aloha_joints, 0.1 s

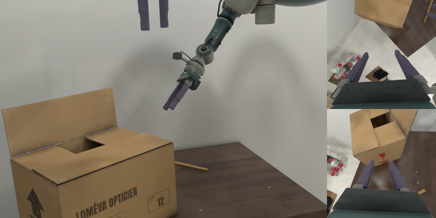R joints -20 63 -33 95 -69 -3 -43, 292 -288 299, 67 29 -68, 17 -95 -24, 44. L joints 92 13 -77 70 88 -102 -163, 398 55 576, 0 -2 -100, -65 -76 2, 80. Torso joints 992. Camera 576 894 590, -21 -95 -24, -97 23 -6
[1.604, 0.222, -1.352, 1.219, 1.536, -1.774, -2.847, 1.00, -0.341, 1.095, -0.574, 1.660, -1.202, -0.048, -0.752, 0.55, 0.992]

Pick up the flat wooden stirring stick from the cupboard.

[1.603, 0.222, -1.352, 1.220, 1.535, -1.773, -2.846, 1.00, -0.485, 0.923, -0.435, 1.585, -1.204, -0.155, -0.827, 0.55, 0.993]
